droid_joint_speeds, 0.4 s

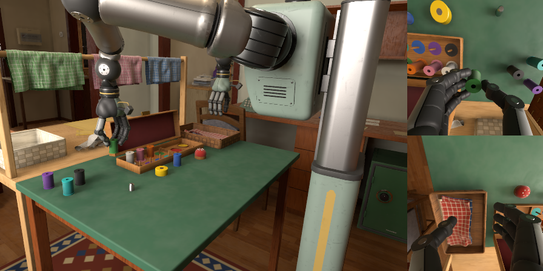R joints 124 56 -122 132 -76 12 73, 400 -268 171, -1 1 -100, 1 100 1, 69, tips 0 -44 145, 23 43 146, 0 43 147, -23 43 146. L joints 106 38 -115 98 -71 10 54, 552 219 115, 2 -2 -100, 8 100 -2, 24, tips 0 19 145, 23 -16 145, 0 -23 147, -23 -15 146. Torso joints 715. Base. Camera -148 809 389, 49 -83 -27, -85 -52 4

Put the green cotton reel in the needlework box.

[0.00, 0.00, 0.00, 0.01, 0.00, 0.00, 0.00, 0.45, 0.000, 0.000, 0.000, 0.000, 0.000, 0.000, 0.000, 0.000, 0.000, 0.000, 0.000, 0.000, -0.07, -0.39, 0.13, 0.02, -0.01, -0.02, 0.41, 0.93, 0.000, 0.012, 0.005, 0.000, -0.004, 0.002, 0.000, -0.005, 0.003, 0.000, -0.004, 0.000, 0.000, 0.000, 0.000, 0.000]
